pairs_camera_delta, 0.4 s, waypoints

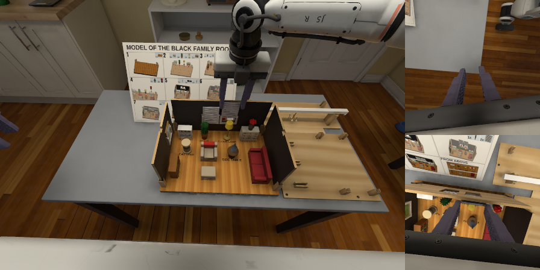R 94 -99 540, 0 52 86, 100 3 -2, 55. L -401 1 342, 0 59 81, 20 79 -57, 30. Base. Head 2 54. Camera 564, 0 -59 -81

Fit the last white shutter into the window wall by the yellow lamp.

R: position x=+0 y=+5 z=+10 rotation rx=-1.3 ry=+0.0 rz=+0.0 grip=-4 | L: position x=+0 y=+0 z=+0 | base forward=+0 left=+0 turn_left=+0.0
